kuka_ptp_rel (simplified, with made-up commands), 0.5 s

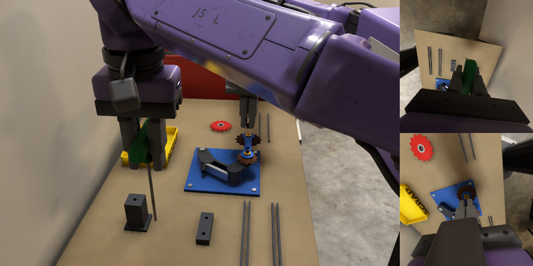R joints 103 49 89 130 -42 -111 -135, 357 -118 107, 0 0 -100, -95 31 0, 7. L joints 119 38 78 82 -25 -124 -13, 543 191 232, 0 0 -100, 98 -18 0, 21. Torso joints 691. Base. Camera 479 593 506, -2 -86 -51, -100 4 -3

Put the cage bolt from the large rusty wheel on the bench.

R: PTP_REL {A1 8.04, A2 -16.32, A3 -10.18, A4 -13.64, A5 -1.02, A6 12.29, A7 48.29}
R: GRIP(0.4)
L: PTP_REL {A1 0.03, A2 -0.05, A3 -0.01, A4 0.04, A5 0.01, A6 0.01, A7 0.07}
L: GRIP(0.0)
